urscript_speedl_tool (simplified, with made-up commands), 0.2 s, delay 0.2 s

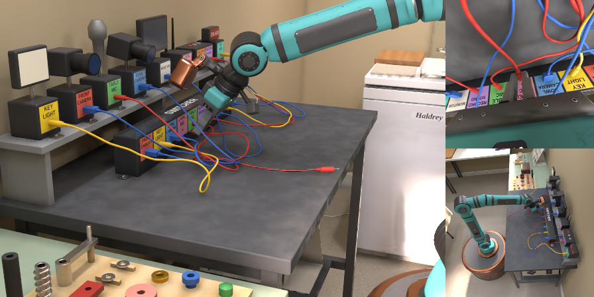R -52 406 1354, -50 84 20, -37 0 -93, 11. Camera 463, 0 32 95, 100 -1 0

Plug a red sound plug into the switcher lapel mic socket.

speedl(in_tool([-0.017, 0.000, 0.014, 0.00, 0.00, 0.00]), a=5)
rq_move(255)
